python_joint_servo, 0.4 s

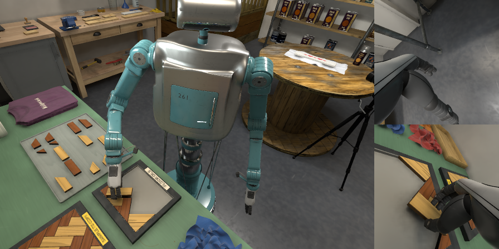R joints 2 32 -20 108 21 -58 13, 417 -240 853, 0 0 -100, 97 26 0, 32, tips 15 23 124, 24 71 125, 6 70 125. L joints -15 14 0 55 1 -20 -1, 152 391 576, -34 24 -91, -94 -1 34, 96, tips 15 12 123, 21 -106 124, 4 -106 125. Torso joints 415. Base. Camera 835 100 1680, -74 -12 -66, -22 97 7
right.servo_j([0.037, 0.556, -0.349, 1.880, 0.373, -1.007, 0.225])
right.gripper.move(0.032)
right.move_thumb(0.015, 0.023, 0.124)
right.move_index(0.024, 0.071, 0.125)
right.move_middle(0.006, 0.070, 0.125)
left.servo_j([-0.262, 0.245, 0.000, 0.957, 0.009, -0.345, -0.009])
left.gripper.move(0.096)
left.move_thumb(0.015, 0.012, 0.123)
left.move_index(0.021, -0.106, 0.124)
left.move_middle(0.004, -0.106, 0.125)
torso.move(0.415)
base.move(0.000, 0.000, 0.000)

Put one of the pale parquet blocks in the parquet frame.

right.servo_j([-0.064, 0.545, -0.325, 1.890, 0.276, -0.822, 0.227])
right.gripper.move(0.017)
right.move_thumb(0.015, 0.029, 0.124)
right.move_index(0.023, 0.069, 0.125)
right.move_middle(0.006, 0.067, 0.125)
